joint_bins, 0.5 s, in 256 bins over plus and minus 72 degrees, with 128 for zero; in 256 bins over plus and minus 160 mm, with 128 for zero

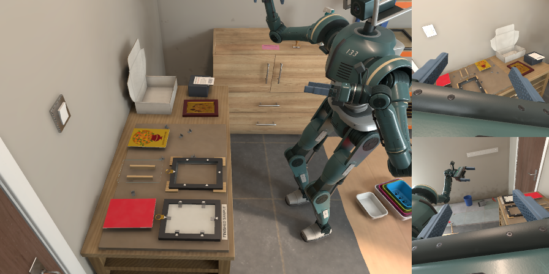R joints 43 58 20 107 -46 85 -24, 345 -294 1387, 26 96 -7, 96 -26 7, 110. L joints 15 52 30 135 -93 62 -23, 415 267 1296, 80 -60 -7, -57 -71 -41, 110. Torso joints 455. Base. Camera 946 1034 1870, -16 -72 -67, -97 23 -2

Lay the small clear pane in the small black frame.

128 128 128 128 128 128 128 255 128 128 128 128 128 128 128 255 128 148 157 125
